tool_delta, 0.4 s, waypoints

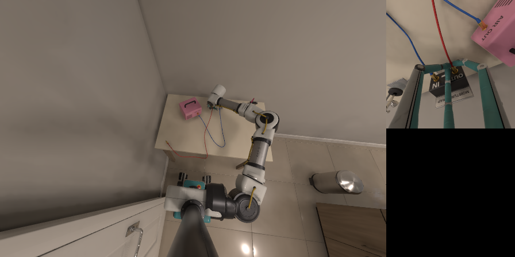R 175 952 663, 3 97 25, -48 -21 85, 5, tips 0 -4 198, 12 5 199, -7 -6 198. Camera 1075, 0 90 43, 100 0 0

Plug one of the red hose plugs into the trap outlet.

R504494497500500500527t500524490i470485485m530492485
